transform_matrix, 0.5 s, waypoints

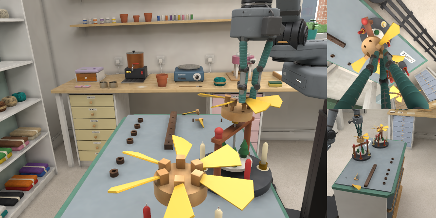R 389 368 1079, 4 4 -100, -98 17 -4, 16. Base. Camera 526 959 1256, 11 -94 -33, -99 -10 -4
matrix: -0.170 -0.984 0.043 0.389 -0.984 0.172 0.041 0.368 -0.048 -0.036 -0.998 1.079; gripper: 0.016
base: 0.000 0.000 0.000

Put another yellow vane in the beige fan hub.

matrix: -0.187 -0.981 0.052 0.389 -0.982 0.188 0.017 0.368 -0.026 -0.048 -0.998 1.073; gripper: 0.000
